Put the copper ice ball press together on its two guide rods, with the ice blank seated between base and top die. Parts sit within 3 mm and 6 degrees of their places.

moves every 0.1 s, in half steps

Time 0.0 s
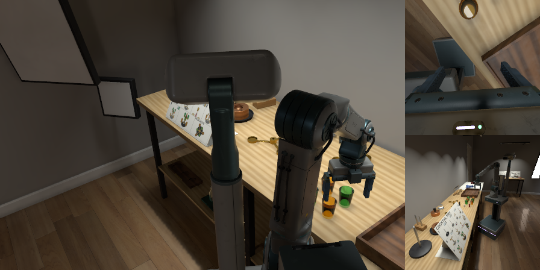C530 R593689461500600500600500503110e543586404

hold
R500496500
R500486500e500486500
R500472500e500470502
R500458500e500458502
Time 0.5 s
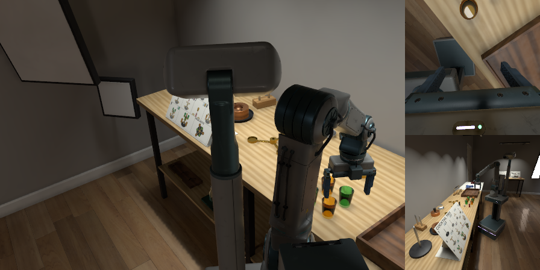C530 R593685461500600500600500503110e543583403

R500450500e500456496
R500446500e500456494
R500452500e500456498
R500454500e500456500
R500456500e500456500
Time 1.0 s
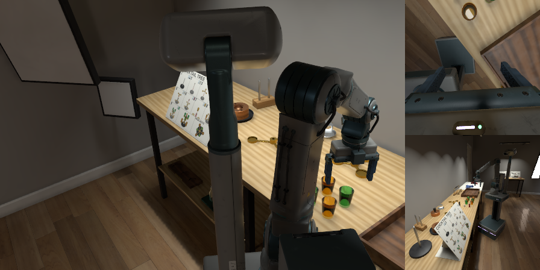C530 R593672461500600500600500503110e543572403

R500456500e500456500
R500456500e500456500
R500456500e500456500
R500458500e500456502
R500458500e500456502
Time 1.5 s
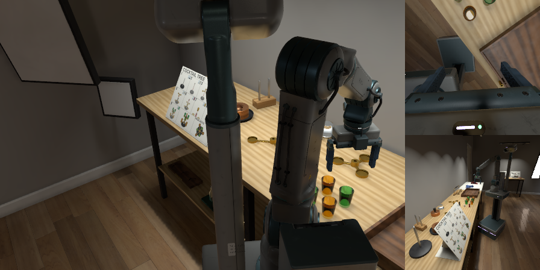C530 R593660461500600500600500503110e543560402

R500460500e500456502
R500468500e502456506
R500482500e503468508
hold
hold
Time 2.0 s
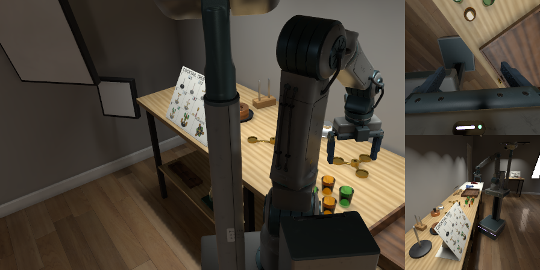C530 R593655461500600500600501503110e543552404

hold
hold
hold
B501500502
R500498500 B505500507
B512500516
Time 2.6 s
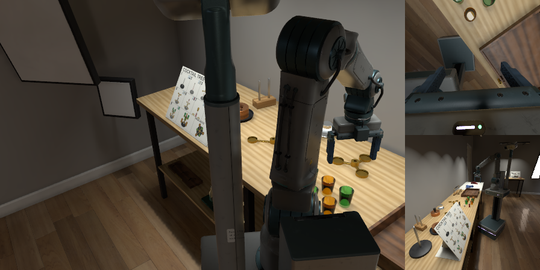C530 R592654462500600500600500504110e543552404

B519500526
B526501535
R498500502 B532501543
B538502550
B544502557
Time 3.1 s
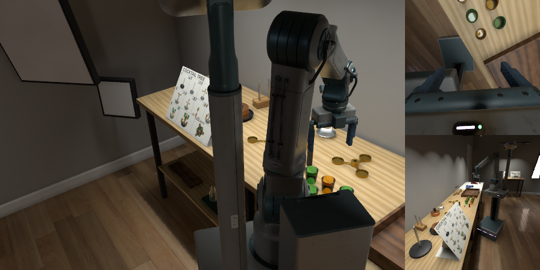C530 R581654483500600500599500517110e540552419

B549503564
B553503569
B556504574
B559504578
R498500501 B562505582
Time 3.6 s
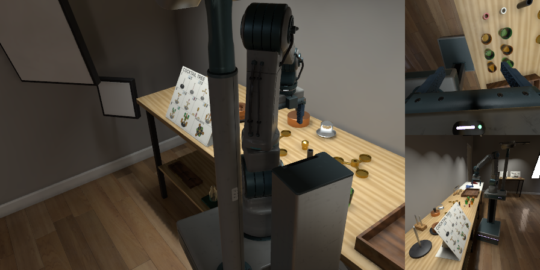C530 R552654518500600500591501541110e528552445

B564505584
B566506585
B566505584
B565505584
B563505582
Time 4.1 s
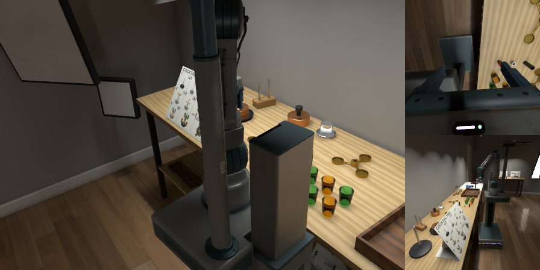C530 R506655549500600499574501567110e506552473

B562505581
B559505576
B556505572
B552504567
B547504559
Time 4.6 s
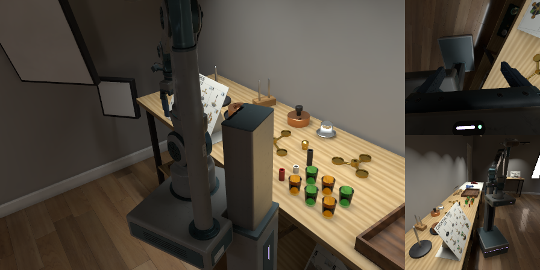C530 R458655563500600499553500585110e479552490

B542503552
B536503546
B530502537
R503500501 B524502529
B518501520
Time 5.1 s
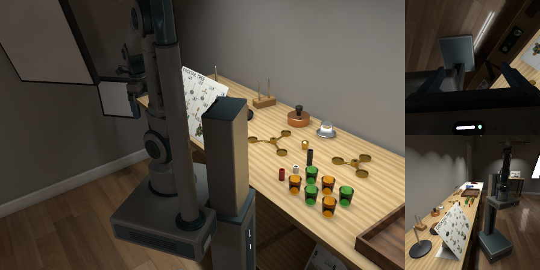C530 R429655565500600500538500593110e462552497

B511501512
hold
R504498498 B502501498
B503501493
B507501486
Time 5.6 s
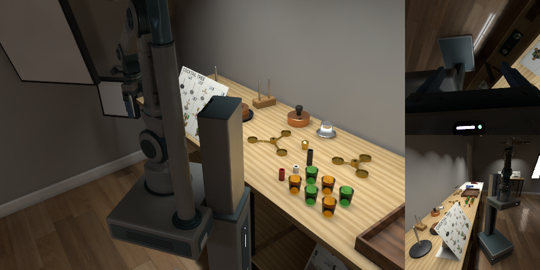C530 R425654566500600500537500593110e459552498

B510501477
R501500502 B513501469
B516500461
B519500454
B521500447
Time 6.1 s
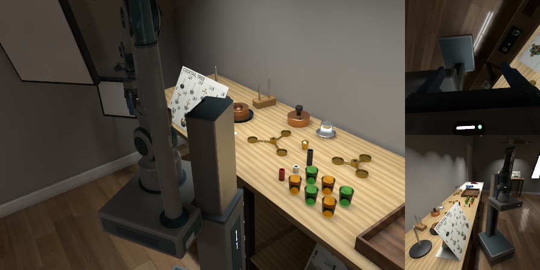C530 R427654573500600500546500589110e453552502

B524499440
B526499433
B528498427
B530498423
R501500501 B533497418
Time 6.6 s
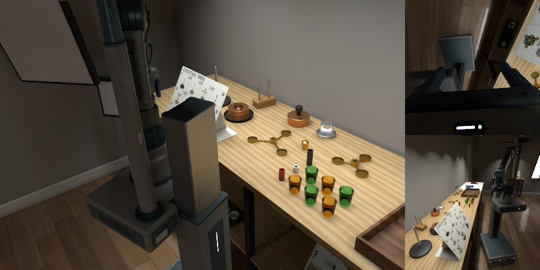C530 R433654586500600500563500578110e443552511

B535497415
B536497412
B537496411
B538496408
B539495407
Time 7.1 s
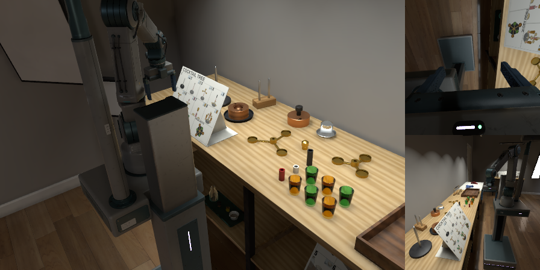C530 R446654601500600500583500556110e434552526

B540495407
B541495407
B541495409
B541495410
B541495411
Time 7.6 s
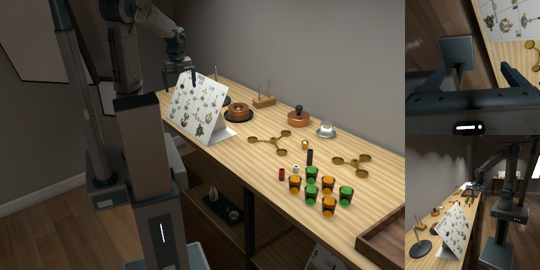C530 R465654613500600500597500526110e429552546

B540495413
B539495415
B538496418
B538496422
B537496424
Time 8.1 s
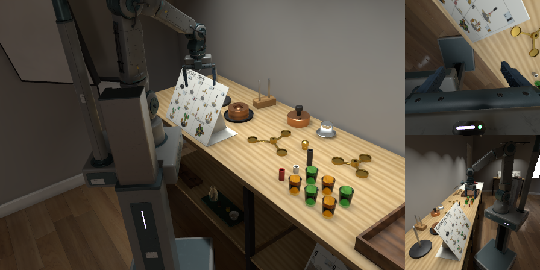C530 R486654618500600500600500494110e431552566

B535496425
B533496429
B531497434
B529497439
B527497444
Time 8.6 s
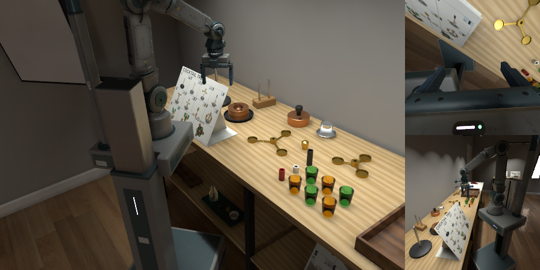C530 R504654618500600500595500468110e438552581

B524497448
B522497455
B520498460
B517498467
B514498473
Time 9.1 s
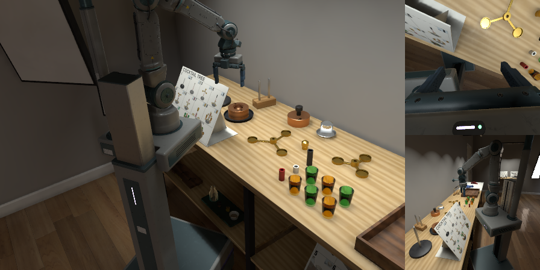C530 R516654615499600500588500452110e444552590

R497500499 B512498477
B509498482
B506498488
B503498494
hold
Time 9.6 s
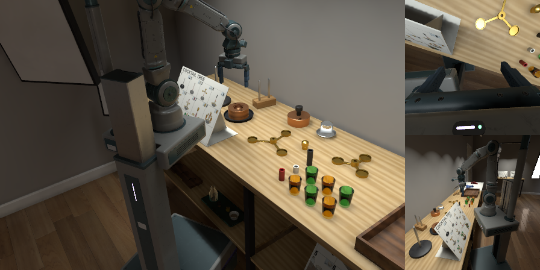C530 R520654614500600500585500447110e447552594

hold
hold
hold
R521510504502504499480 B500500500
R543522507503508498500
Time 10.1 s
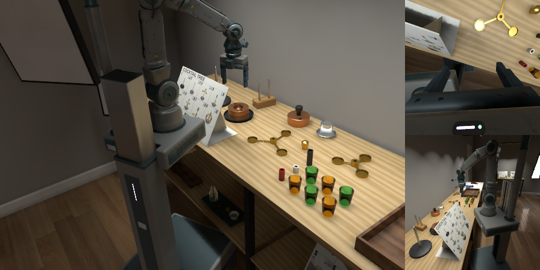C530 R523656614500600501584500445090e448552595

R566536509502514496500
R580542511503516495500
R591548513505520493500
R601552512505520493500
R605556514504522492500
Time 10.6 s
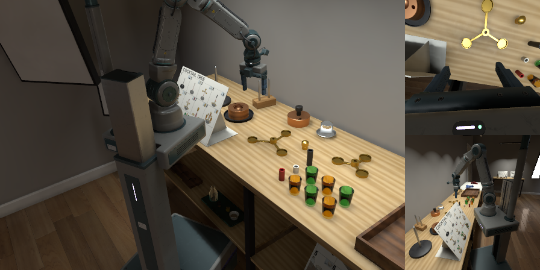C530 R545668617505600503574499433090e469556610

R606556516505522491500
R605554514507522492500
R607554513507522492500
R608554515505522491500
R606554516505522491500
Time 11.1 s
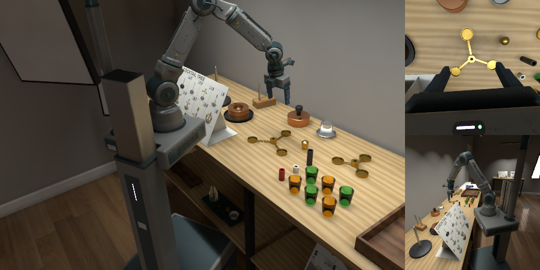C530 R573682620512599506559498419090e494568620

R605554514505522491500
R605554514507522492500
R606554516507522492500
R605554514505522491500
R605554514505522491500
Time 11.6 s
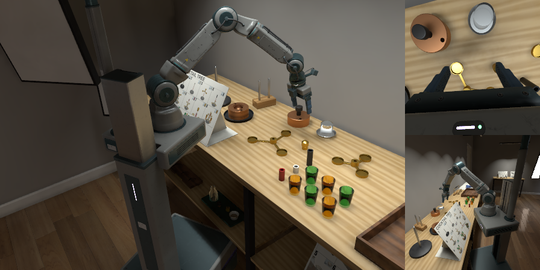C530 R600697623520598507542498409090e514587625

R602550514507522492500
R593546511505520493500
R581540510505518493500
R563530509503514495500
R546522507503510495500
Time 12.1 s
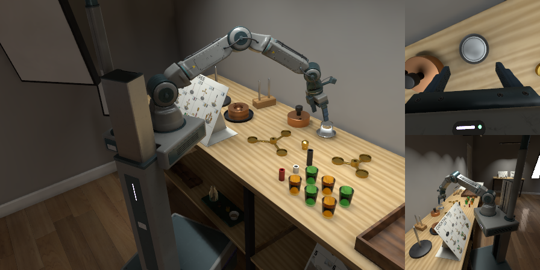C530 R621708626525597507527500404090e528609626

R527512505
hold
hold
hold
R515512503499500498500
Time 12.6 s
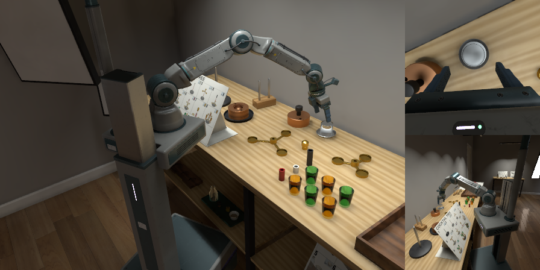C530 R623709626527596507526500403090e529612626

R532528505
R539546505
R538554506
R524558504
R511556501
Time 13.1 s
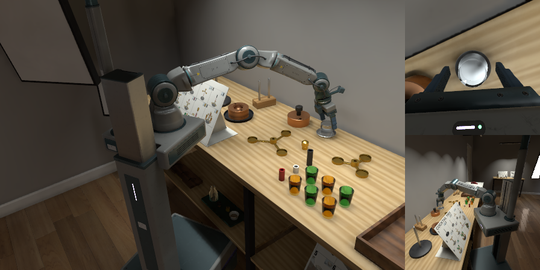C530 R632722627527596507526500403090e535628624

R503544500
R501532502
R501516502
hold
hold
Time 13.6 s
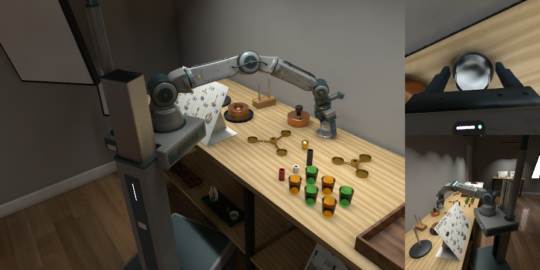C530 R632727627527596507526500403090e536634623

R499498498500500500460
R500500500500500500460
R500500500500500500460
R500500500500500500490
R499500498500500500490
R500500500500500500490
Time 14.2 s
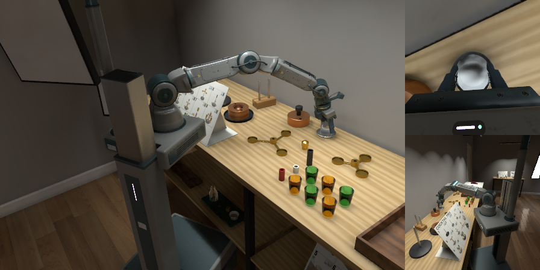C530 R632727627527596507526500403055e536634623

hold
hold
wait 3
R500486500
R500470500
R500454500
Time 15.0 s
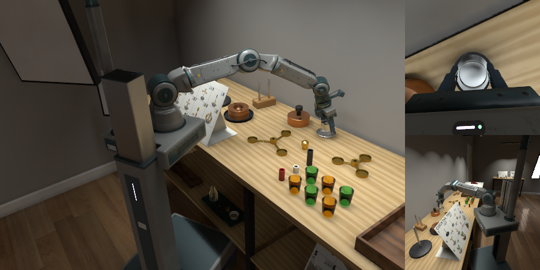C530 R632724627527596507526500403055e536632623

R497448500
R500448500
R500456500
R500474500
hold
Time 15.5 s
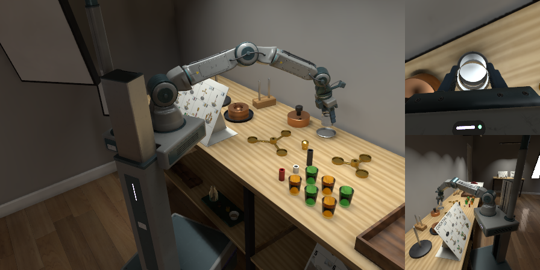C530 R632713627527596507526500403055e534625623

hold
hold
R495480504
R491460507e487470515
R475446517
R461448525500498500500
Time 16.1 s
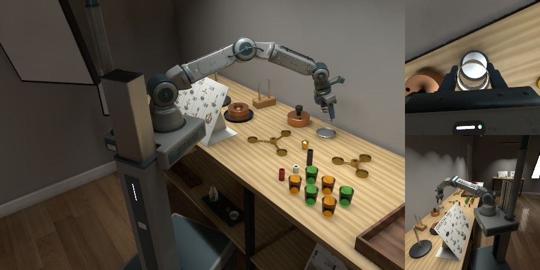C530 R630707629527596507526500403055e532619626

R452456533500486500500
R446468538498474501500
R433476547498468501500
R420480557500466500500
R411484562500466500500
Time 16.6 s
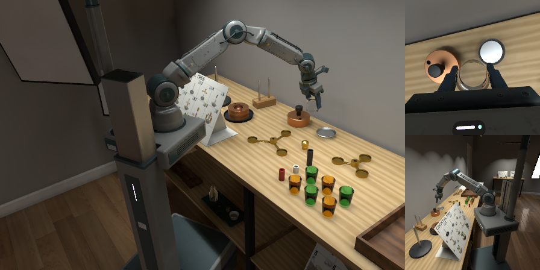C530 R614699640525596512546499411055e522600630

R408488562501468502500
R410492563501468502500
R410496563500468500500
R408498564498468501500
R407502563498468501500
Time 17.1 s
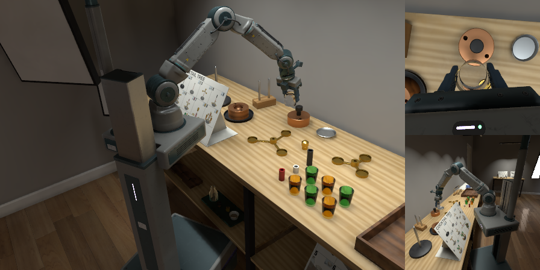C530 R590697657521596519570499428055e510587633

R408504561500468500500e463470511
R408506561501468502500e466476512
R408508564501468502500
R410510563500468500500
R410512560500468500500
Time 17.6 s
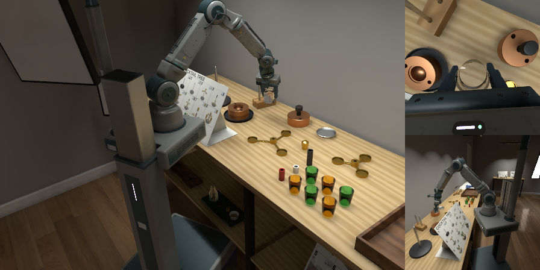C530 R567699674514596524587499451055e501580635

R413512558500470500500
R422512553500474500500
R433510545500476500500
R449508535501482502500
R461506525501486502500
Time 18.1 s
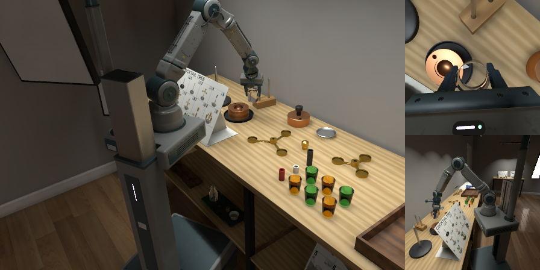C530 R548702687508596527596499473055e497578638

R478504514
hold
hold
hold
hold
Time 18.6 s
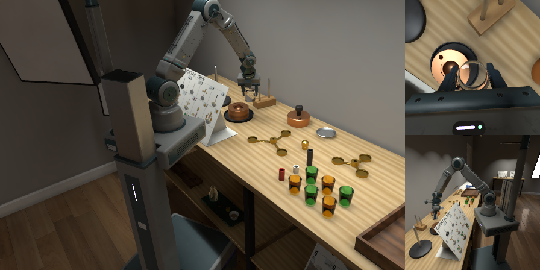C530 R545703689507596528597500476055e497578639

R482500504
R463504508
R444508513497500500500
R440514514
R447524513
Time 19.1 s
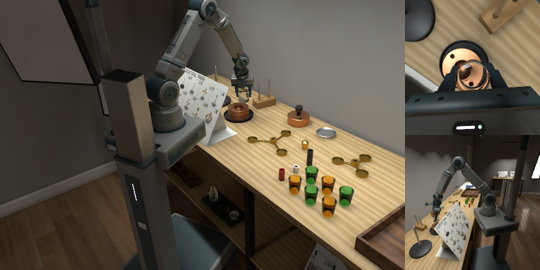C530 R536705691507596526597499476055e492577641

R459532509
R477534506
R490530503
R498524501
R500516500
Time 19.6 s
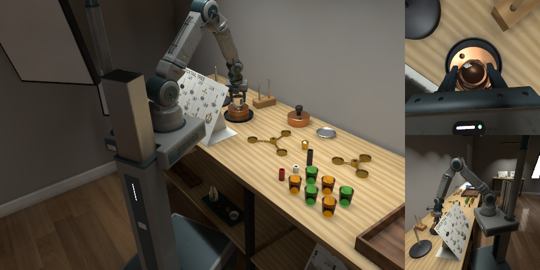C530 R530713693507596526597500476055e495581644

R500510500
R499510498
hold
hold
R500502500
hold
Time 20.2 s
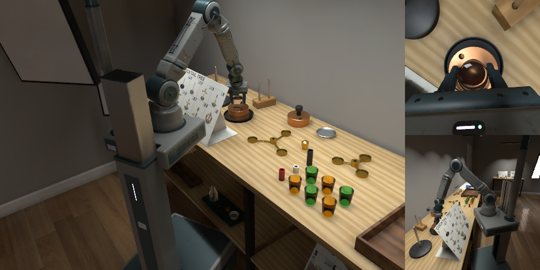C530 R530715693507596526597500476055e496582644

R500502500500500500523
hold
hold
hold
R500496500
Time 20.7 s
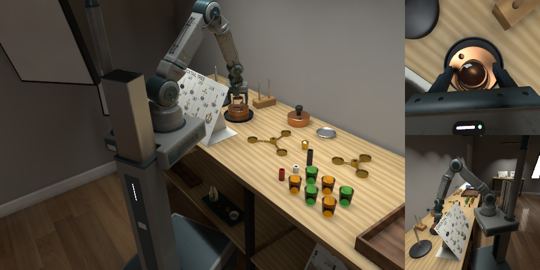C530 R530715693507596526597500476078e496582645

R500476500
R501454502
R512434509
R524426517498502501500e454472503
R535440526494514505500
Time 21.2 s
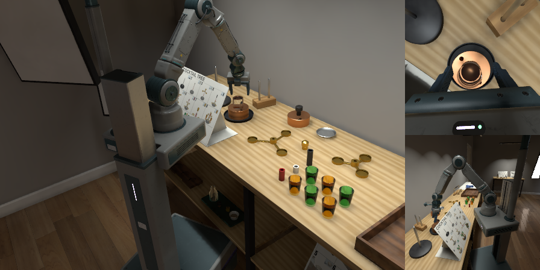C530 R533701695507596526597500474078e489576643

R539458530488526507468
R546470535483534508500
R554470539483536508500
R559472543483536508500
R560474544483534508500
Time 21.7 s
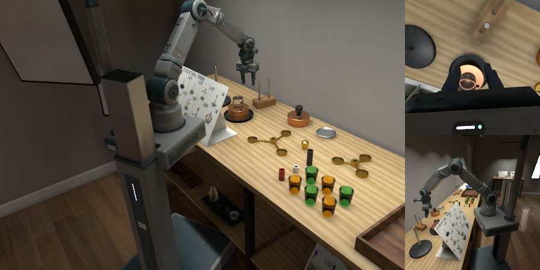C530 R547692705505599510584502446046e483583657

R555476541483530508500
R548478536488526507500
R538484526491522505500
R528488519492516503500
R514494512
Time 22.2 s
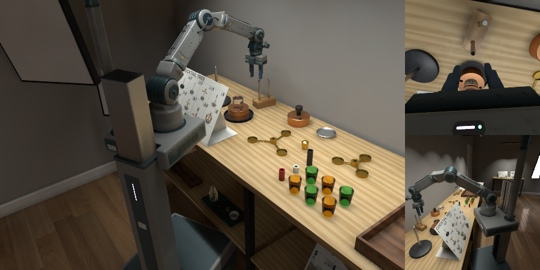C530 R557688713500600500572500430046e489596665

R507496505500502500500
hold
hold
R510514510
R522530518
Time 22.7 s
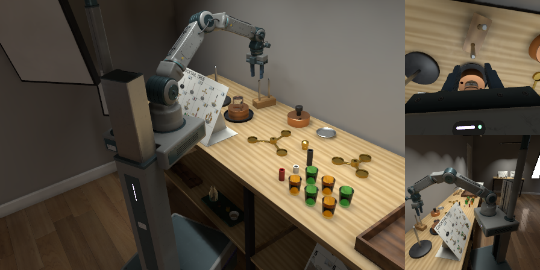C530 R558689714500600500572500430046e491598666

R525548519
R518556514
R508558507
R502554503
R501544502
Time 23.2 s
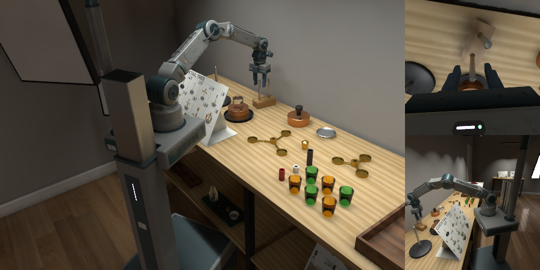C530 R562703717500600500572500430046e496609669

R500530500
R500516500
hold
R500500500
R500498500500500500460
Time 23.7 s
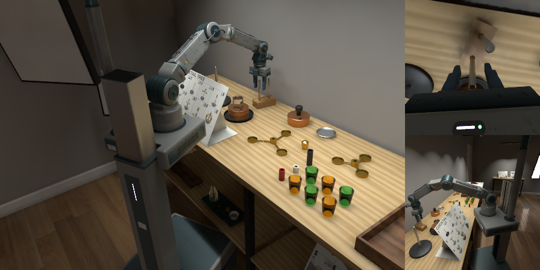C530 R562706717500600500572500430046e496611670

R500498500500500500460
R500500500500500500466
hold
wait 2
R500486500
R500468500
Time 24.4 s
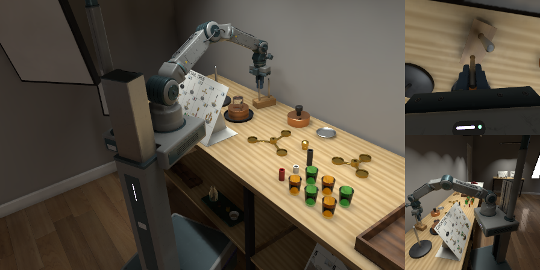C530 R562705717500600500572500430011e496611669

R500450500
R499442498
R500444500
R499454498e490482497
R502472499
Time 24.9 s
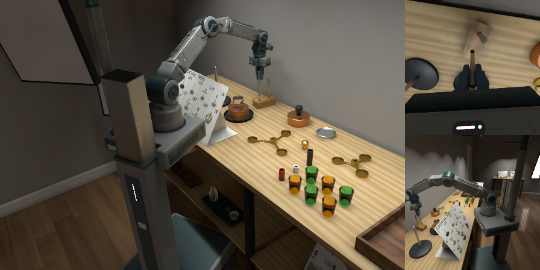C530 R562692717500600500572500430011e494605668

R500488500
hold
hold
R490490487
R479478473500502500500
R467466457
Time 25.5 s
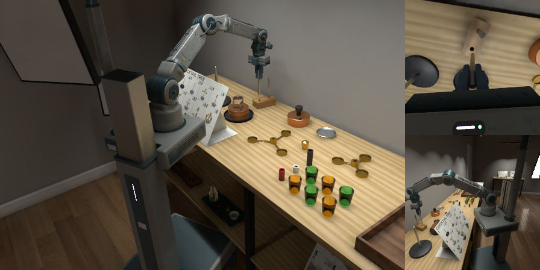C530 R560689714500600500571500430011e492600666

R458460446
R449458435500502500500
R442460426
R437466420498502501500
R437474422498502501500
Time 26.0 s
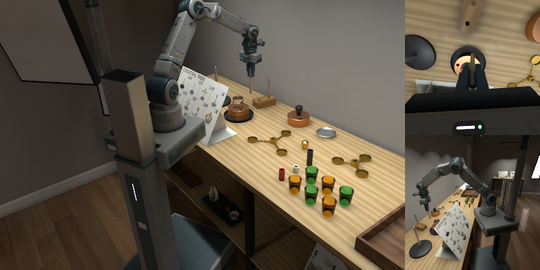C530 R546680697501600501570500429011e480580656

R445484429
R451490437498502501500e460458462
R461496450
R470500462500502500500
R484500480
